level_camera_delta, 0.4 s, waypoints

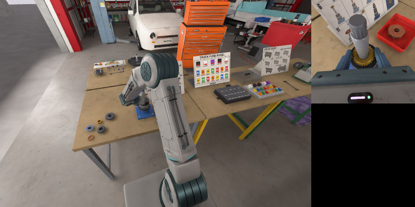R -89 583 651, 33 64 69, 91 0 -42, 56. Camera 723, 0 69 72, 100 0 0

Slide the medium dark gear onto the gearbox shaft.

R499499497499500500517
